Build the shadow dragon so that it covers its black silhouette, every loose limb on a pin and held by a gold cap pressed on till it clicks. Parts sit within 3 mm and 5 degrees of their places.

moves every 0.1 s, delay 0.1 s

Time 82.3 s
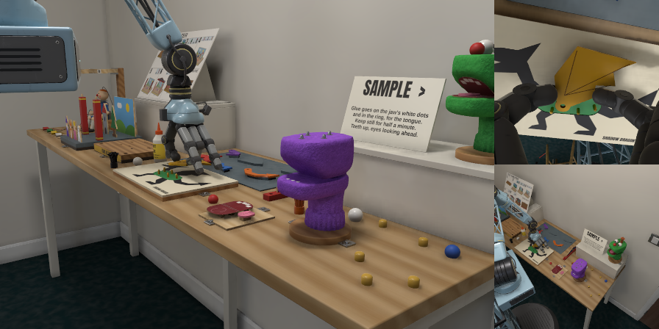C513 R456566555501600499568499427044t500464659i530613666m500530660r470612667e400400525

hold
hold
R501501499
R501502498500501500500
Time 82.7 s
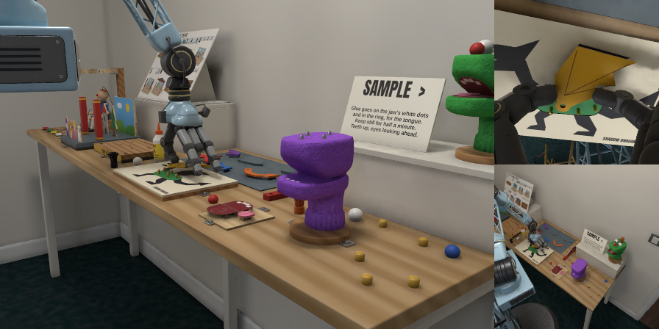C513 R456567555501600499568498427044t500464659i530613666m500530660r470612667e400401526

R501503499
R501504500
R501506500
R500508499
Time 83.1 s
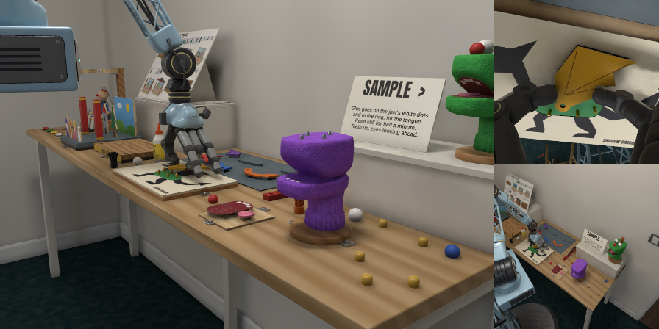C513 R456568554501600499568498426044t500464659i530613666m500530660r470612667e401401526

R500508499
R500506500
R500503500
hold
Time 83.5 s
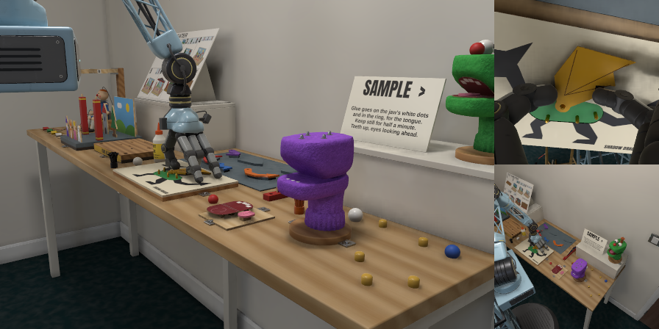C513 R457571554501600499568498426044t500464659i530613666m500530660r470612667e402404527

hold
Rt500501500m500499500
Rt500501500m500499500
Rt500500501m500501500
hold
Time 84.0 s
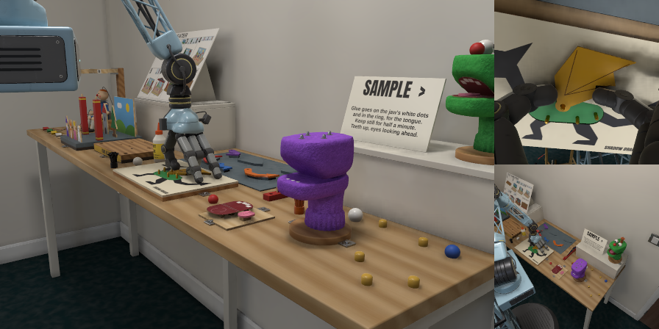C513 R456572554501600498568498426044t500464659i530613666m500530660r470613667e402404528

Rt500499502m500502500
Rt500498502m500502500
Rt500497505m500503500
Rt500498504
Rt500497504
